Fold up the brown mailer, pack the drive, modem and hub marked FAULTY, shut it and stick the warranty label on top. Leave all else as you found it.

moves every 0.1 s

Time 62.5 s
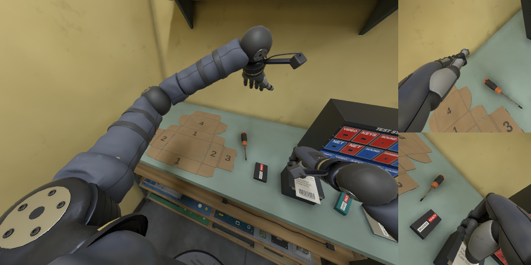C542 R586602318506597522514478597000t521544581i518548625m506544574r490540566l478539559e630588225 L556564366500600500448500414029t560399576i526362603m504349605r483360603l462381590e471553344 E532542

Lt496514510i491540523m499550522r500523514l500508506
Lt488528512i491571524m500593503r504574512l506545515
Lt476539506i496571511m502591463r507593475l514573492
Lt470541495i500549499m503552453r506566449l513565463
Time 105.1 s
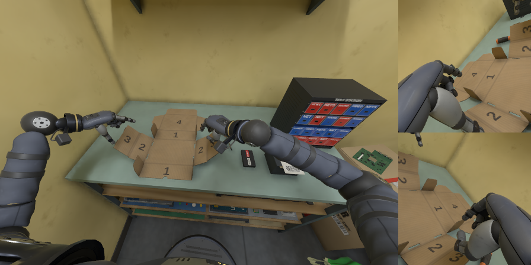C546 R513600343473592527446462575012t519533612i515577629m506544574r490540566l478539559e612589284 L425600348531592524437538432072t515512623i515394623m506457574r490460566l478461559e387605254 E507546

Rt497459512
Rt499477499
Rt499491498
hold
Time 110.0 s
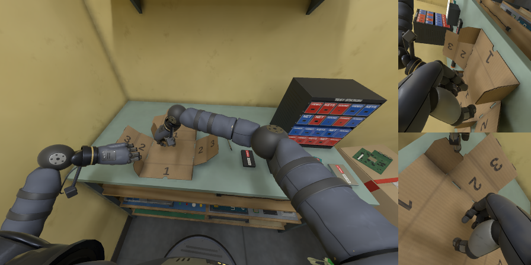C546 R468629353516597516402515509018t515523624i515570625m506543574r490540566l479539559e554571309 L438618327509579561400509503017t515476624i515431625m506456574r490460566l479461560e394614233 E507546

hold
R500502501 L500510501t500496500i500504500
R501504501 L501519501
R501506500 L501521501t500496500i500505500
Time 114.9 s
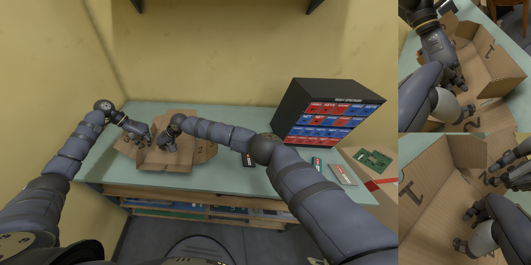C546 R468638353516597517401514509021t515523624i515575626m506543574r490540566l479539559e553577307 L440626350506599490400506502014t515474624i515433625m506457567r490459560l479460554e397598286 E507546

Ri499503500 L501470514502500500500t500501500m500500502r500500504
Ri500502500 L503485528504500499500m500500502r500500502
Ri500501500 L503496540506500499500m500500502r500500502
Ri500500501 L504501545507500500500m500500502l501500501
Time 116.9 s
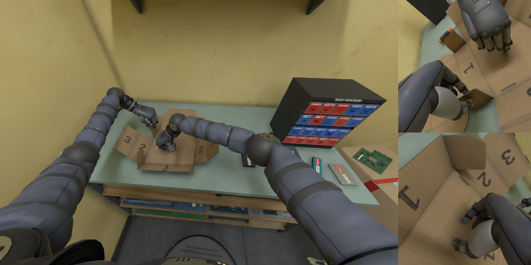C546 R467639353516597516401515509017t515523624i515568625m506543574r490540566l479539559e551577307 L441626383507599507400507503000t515465624i516445626m506456574r490459566l479461560e414589307 E507546

Ri499503500 Lt500495500i501505499
Ri500504501 Lt500495500
Lt502485495i503515494m500500499r500500499l500499499
Lt504471485i506531483m500500497r500500497l500500498
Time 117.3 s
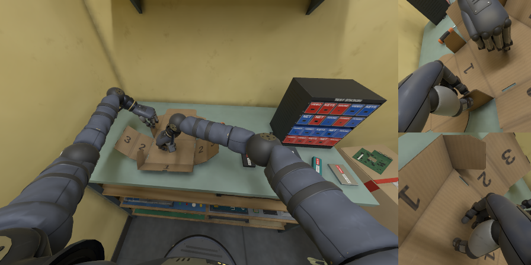C546 R467639353516597516401515509018t515523624i515568625m506543574r490540566l479539559e551577307 L441626383507599507400507502000t515461625i518448626m506456574r490459566l479461559e414589307 E507546

R500506500i499505501 Lt506460475i508541471l501500497
R500509500 Lt505462476m500500497r500500497l501500497
R501509500 Lt506461476i508541471m500500497r500500497
R502509500i499507501 L500499501501500500500t507462477i509541471m500500497r500500497l500500498
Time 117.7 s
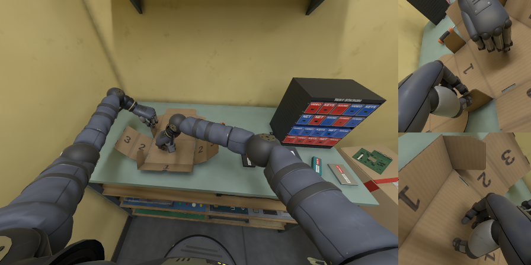C546 R466639354515597517401514509017t515523624i515567625m506543574r490540566l479539559e551578307 L441627383507600507400507502000t514459623i517449625m506456570r490460562l479461556e414589307 E507546

Ri500508501 L500499500507499500500m500500497r500500497l500500498
L499499497513499499500
Ri500509502 L498498493517499498500m500500497r500499497l500499498
Ri500510502 L498498491518499499500
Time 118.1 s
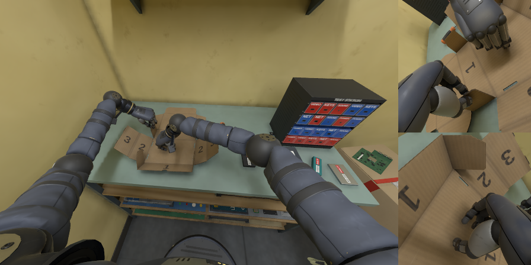C546 R466639354515597517401513509017t515523624i515567624m506543574r490540566l479539559e551578307 L441626382508597523400508502000t515459623i517449625m507456567r490459559l479460553e408595299 E507546

L499499490519499499500m500500497r500499498l500499498
Ri500511502 L499500489519499499500
Ri499512502 L499501487519499498500e480515462
L499502486518499498500m500499499r500499499l500499499e482514462
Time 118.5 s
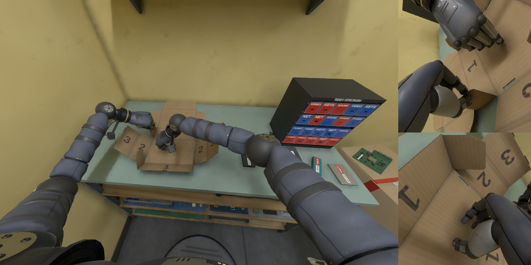C546 R466639353515597517401513509017t515523624i515568625m506543574r490540566l479539559e551578307 L441626378509587549400509503000t514459623i517449625m507456564r490459557l478460552e399603284 E507546

Ri499513502 L498504485518499499500
L498505485518499499500
Ri499513502 L498507485516499499500
Ri500514502 L498508485512499499500
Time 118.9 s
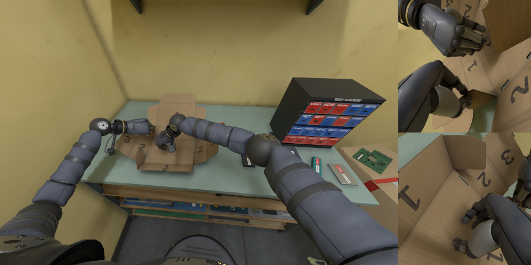C546 R466639354515597517401513509018t515523624i515568625m506543574r490540566l479539559e551578307 L440625373509573568401510503000t514459623i517449625m507455563r490458556l478459551e394609268 E507546

L498508486504500500500
L498509487497500500500
Ri499514502 L498510488491501501500
Ri499515502 L498512487487501501500
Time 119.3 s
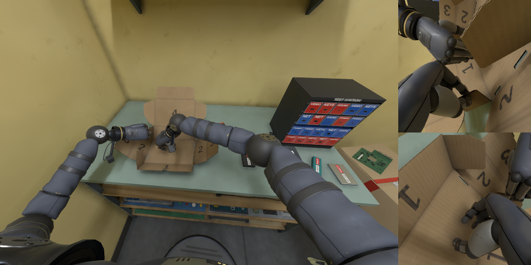C546 R466639354515597517401513509018t515523624i515569625m506543574r490540566l479539559e551578307 L440627368509569572401510503000t513459623i517448625m507455563r490458556l478459551e392610262 E507546

L497514489484501501500
R501508500 L498516490482501501500
R500503500i499515501 L498517492482502502500t510463478i510542471r499499499
R500495501i499515501e500491502 L498518494483502502500
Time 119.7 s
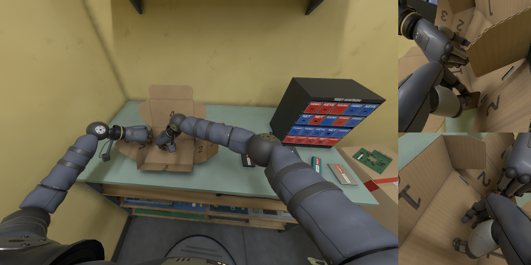C546 R467638354515597517401514509019t515523624i515572626m506543574r490540566l479539559e551577308 L439631362509584554400509503000t513458623i516448626m507455563r490458556l478459551e391606266 E507546

R499482501 L499517497485501501500
R499472501i500498500 L499514500487501501500
R501479501i501489499 L500511501
Ri501488499 L501508502
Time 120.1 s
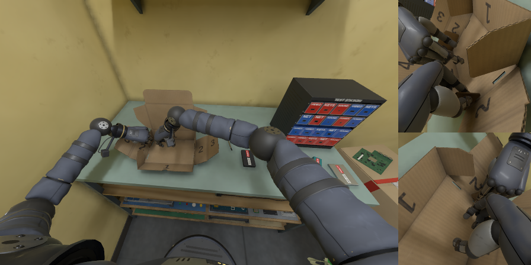C546 R467630353516597517402515509023t515523624i515578627m506543574r490540566l479539559e553572309 L439635361509591541400509503000t514458623i516447626m507455563r490457556l478459551e392605271 E507546

hold
hold
hold
hold
R499501501 L500507501t508465479i510543470
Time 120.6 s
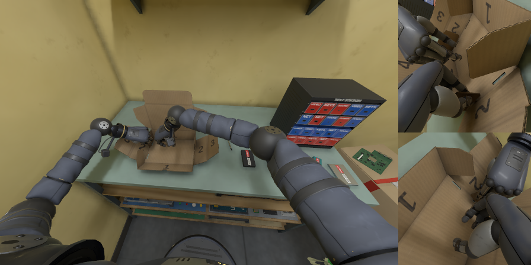C546 R467630353516597516402515509019t515523624i515571626m506543574r490540566l479539559e553572309 L440635361509591541400509503000t515458623i516447626m507455563r490457556l478459551e392605271 E507546

hold
R498501501 L499507501
hold
hold
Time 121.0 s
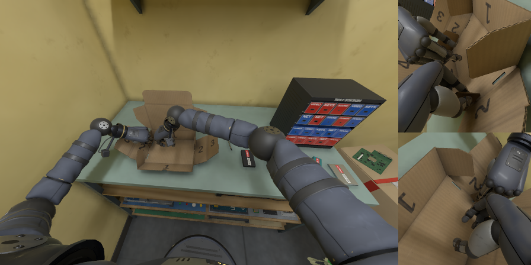C546 R467630353516597516402515509019t515523624i515571626m506543574r490540566l479539559e552572309 L440635361509591541400509503000t515458623i516447626m507455563r490457556l478459551e392605271 E507546

R500501501
R501491501t500501500i500496499
R503474499501500501500t500506499i500491498m500500498r500500498l500500499
R510467495505500502500t500501500i500497500m500501500r500500499l500501500
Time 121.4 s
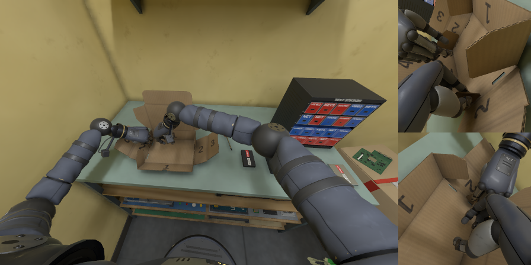C546 R468623353515597518401514509013t515526624i515565625m506543573r490540565l479539559e554570309 L440635360509591541400509503000t515458623i516447626m507455563r490457556l478459551e392605271 E507546

R520473488510500504500t500506499i500495499m500500499r500500499l500500499
R528481482513500506500t500498501i500504501m500500501r500500501l500500501e555490500
R532486480514499507500e556493496
R535492479513499507500
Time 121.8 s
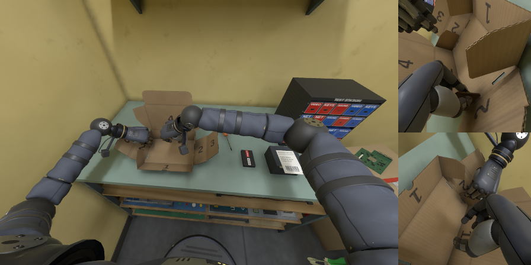C546 R479614346507593537401503510016t515525625i515568626m506543574r490540566l479539560e574565310 L439635361509591541400509503000t515458623i516447626m507455563r490457556l478459551e392605271 E507546

R538498477512499506500t500499500
R540503476511499506500 Li511544469
R541504477511499506500
R532504482509499504500
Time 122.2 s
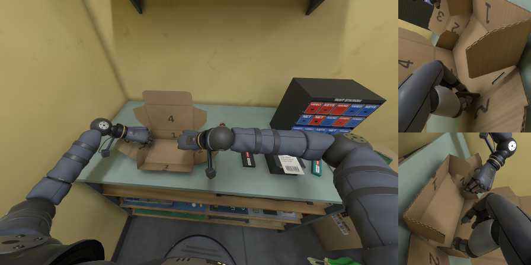C546 R496615337498585553401492509016t515524625i515569626m506543574r490540566l479539560e598571301 L439635361509591541400509503000t515458623i516447626m507455563r490457556l478459551e392605271 E507546

R515502492
R502501499
hold
hold
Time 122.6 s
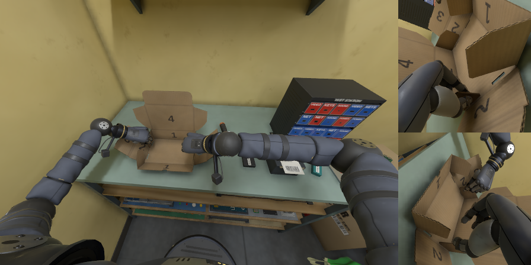C546 R498615335497584554401491508016t515524625i515569626m506543574r490540566l479539560e603572298 L440635361509591541400509503000t514458623i516447626m507455563r490457556l478459551e392605271 E507546

hold
hold
hold
hold
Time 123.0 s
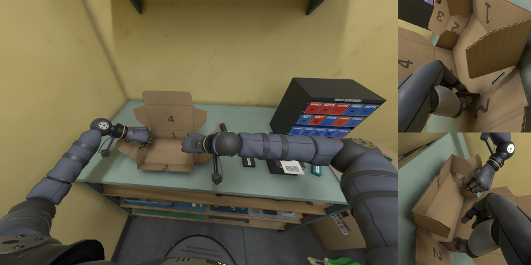C546 R498615335497584554401491508016t515524625i515569626m506543574r490540566l479539560e603572298 L439635361509591541400509503000t514458623i516447626m507455563r490457556l478459551e392605271 E507546

R502513502t500506500i500494500
R504525503
R503527502t500505500i500494500 Lt509466480
R501520501t500505500i500494500
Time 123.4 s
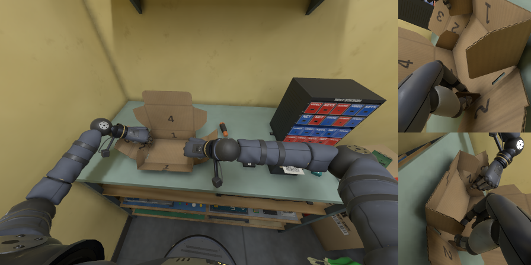C546 R499624336497584554401492508007t515530625i516563626m506543574r490540566l479539560e603577297 L439635361509591541400509503000t515458623i516447626m507455563r490457556l478459551e392605271 E507546

R500512501t500505500i500494500
Rt500505500i501493500
Rt500505500i501493500
Rt500505500i501493500
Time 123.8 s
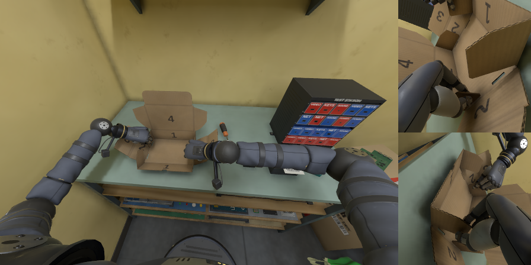C546 R499626336497584554401491508000t515537625i516555626m506543574r490540566l479539560e603579296 L439635361509591541400509503000t515458623i516447626m507455563r490457556l478459551e392605271 E507546

Rt500505500
hold
Rt501517493i503483493m500500499r500500499l500500499
Rt504532484i507468483m500500497r500500497l501500497
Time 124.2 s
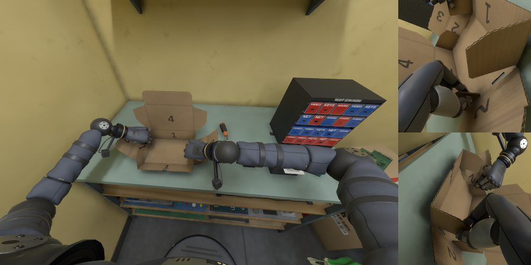C546 R499626336497584554401491508000t515538625i517550625m506543573r490540566l479539559e603579296 L439635361509591541400509503000t515458623i516447626m507455563r490457556l478459551e392605271 E507546

Rt506543473i509459472
Ri509461473m500500497r500500497l501500497
R499502504495500500500t506542474m500500497r500500497
R498504507490500501500i509460472m500500497r500500497l500500498
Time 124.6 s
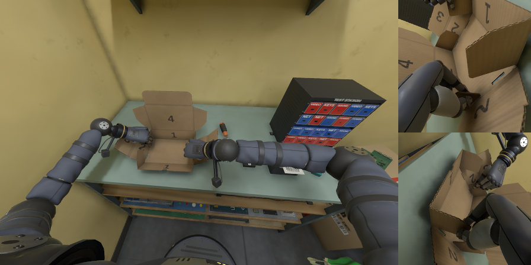C546 R499626336497585552401491509000t515540624i517551625m506544570r490540562l479539556e603578297 L439635361509591541400509503000t515458623i516447626m507455563r490457556l478459551e392605271 E507546

R499504509489499501500t506540475m500500497r500500497l500500498e495483508
R500504508489499500500
R501505508488499500500t507539476m500500497r500501497l500501498
R501505508488499500500
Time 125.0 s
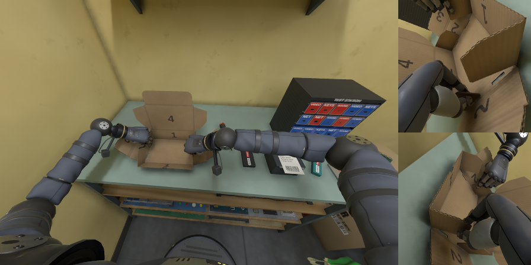C546 R499627339495593537401492509000t515541624i517551626m506544566r490540559l479540554e601571300 L439635361509591541400509503000t515458623i516447626m507455563r490457556l478459551e392605271 E507546

R501506509489500500500m500500497l500501498
R501506508489500501500m500501498r499501499 Lt508466481i511544468
R501506508488499501500
R501507508489499500500
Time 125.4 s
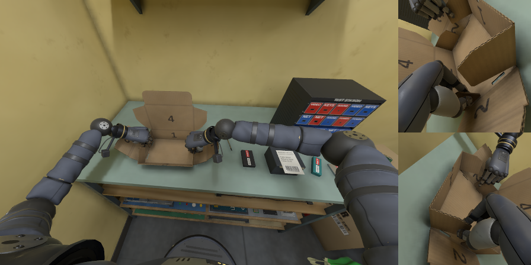C546 R499628342494598520401492509000t515541624i517551626m506544563r490541557l478541552e598569302 L439635361509591541400509503000t515458623i516448626m507455563r490457556l478459551e392605271 E507546

R500508509492499500500m500501499r500501499l500501499
R501510509
R501512509498500500500
R501513509
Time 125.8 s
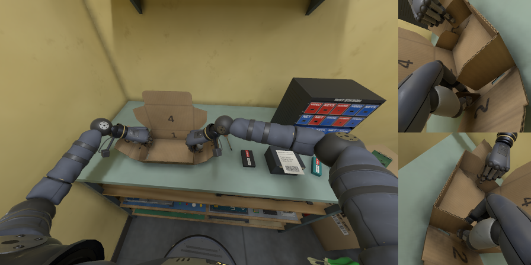C546 R499630346493599514401492510000t515540624i517551626m506545563r490542556l478542551e595571303 L439635361509591541400509503000t515458623i516448626m507455563r490457556l478459551e392605271 E507546

R501515508
R502516507 L500506501499500500500
R502516506 L502508500504499500500
R501515504 L503509500511499500500
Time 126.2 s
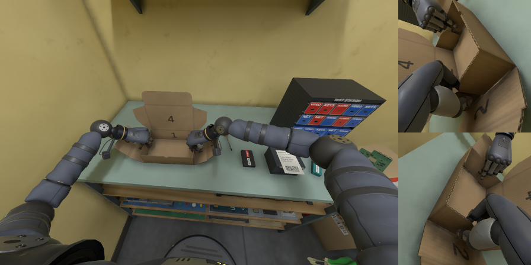C546 R499634349493599514401492510000t515541624i517551626m506545563r490542556l478542551e594574303 L440636360509588546400509503000t515458623i516448626m507455563r490457556l478459551e392606269 E507546

L502509499515499499500
R501508500 L501509499517499499500
L500509499516499499500
L500508500514499500500
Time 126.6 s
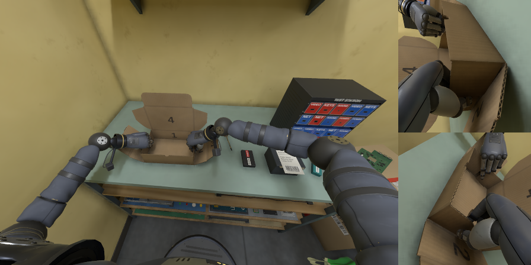C546 R499635349493599514401492510000t514541624i517551626m506545563r490542556l478542551e593575303 L441636360510574567401510504000t515459623i517448626m507455563r490457556l478459551e392610258 E507546

L499507500512499500500
L499507500510499500500
L499508500506499500500
hold
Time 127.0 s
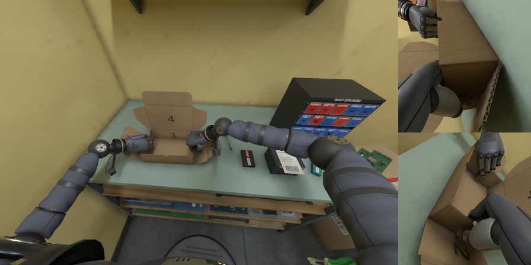C546 R499635349493599514401492510000t514541624i517551626m506545563r490542556l478542551e593575303 L440636360509565576401510503000t515459623i517448626m506455564r490457556l478459551e393613252 E507546

hold
R500505501t506531484i507467481r500501500
R499504501500500500500t502511496i502488495
Rt500499500i500501500r500499500
R500504501t500499500i500502500r500499500
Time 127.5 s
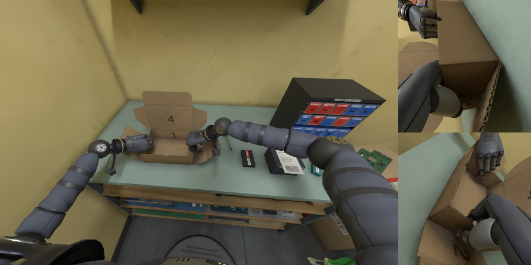C546 R499635349493599514401491510000t515539624i517552626m506545563r490542556l478542551e593575303 L440636360509565575401509503000t515459623i517448626m506455564r490457556l478459551e393613252 E507546

R500502501t500498500i500503500
R500497501t500497500i500504500
R501479499t500487500i498514499m500498504r500500503l500499504e505485502
R502461498m500499504r500499504l500499503e509475502
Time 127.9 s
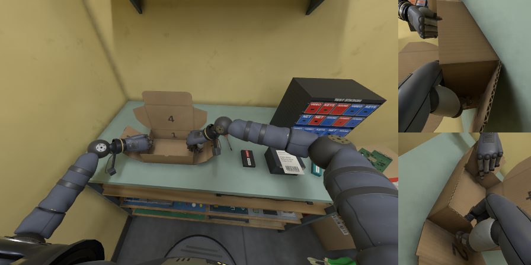C546 R499632349493599514401491510003t514534624i516559626m506545564r490541557l478541552e594572303 L440635360509565575401509504000t515459623i517448625m506455563r490457556l478459551e393613252 E507546

R504454497501501500500t501493500i499509500m500499507r500499507l501498506e512472500 Li511544467
R509457496502502501500m500500504l500500503
R521463496505504502500r500500504l500500503
R533469496508507504500m500500502l500500502
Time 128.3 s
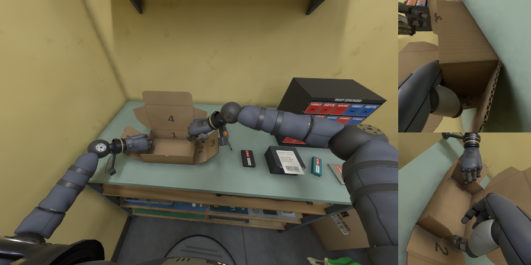C546 R504613347492598519401489513014t515526624i515568626m507544570r490540564l478540557e602562301 L440636360509565575401510504000t515459623i517448625m506455563r490457556l478459551e393613252 E507546

R539473495509509505500r500500502
R536475495509508505500m500500502
R521484497506505503500m500500502l501500501
R506495500m500500502
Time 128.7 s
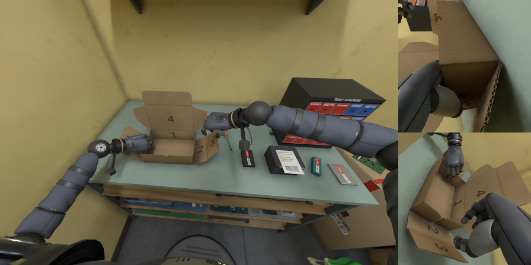C546 R517603346488594532404481521014t515526624i515568626m507543571r490540566l478540559e617559290 L440635360509565575400509503000t515459623i517448625m506455563r490457556l478459551e393613252 E507546

Rm500500502
Rl500499501
hold
hold
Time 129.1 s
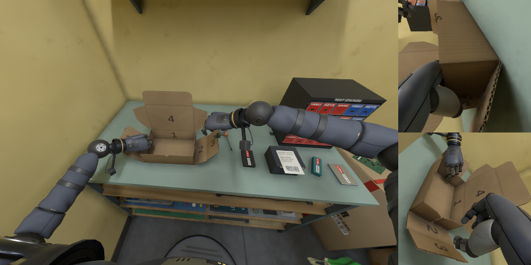C546 R518603346488594532404481522014t515526624i515568626m507543574r490540566l479539560e617559290 L440635360509565575401509503000t515459623i517448625m506455563r490457556l478459551e393613252 E507546

hold
Rt500496501i500505501m499500505r500500501
Rt499484502i500518502m499502520r500498512l501499504
Rt500471501i502529500m498522542r498508537l501501525
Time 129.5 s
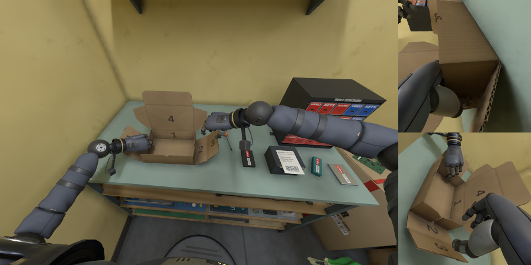C546 R518603346489594532404481522031t515516626i515581628m506543589r490538575l479537564e617559290 L440635360509565575401509503000t515459623i517448625m506455563r490457556l478459551e393613252 E507546

Rt500468498i503529498m497555544r497539553l497524545
Rt501477497i505519497m499553528r495564539l491558538
Rt500489497m500537507r498549517l492559516
Rm501517499r501525500l497534498
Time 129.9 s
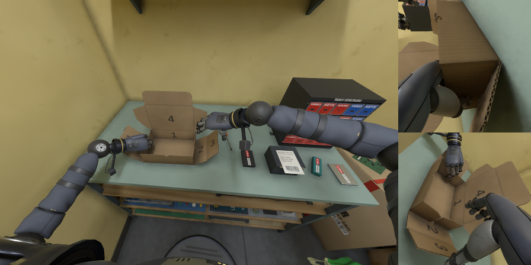C546 R518603346489594532404481522096t515489623i520605624m504599626r486595624l472589609e617559290 L440635360509565575401509503000t515459623i517448625m506455563r490457556l478459551e393613252 E507546

Rm500508499r502512498l501513495 Li511543467
Rl501507496 Lt508466480i511542467
Lt509466481i511543468
hold
hold
hold
hold
hold
hold
hold
hold
hold
Li511544467
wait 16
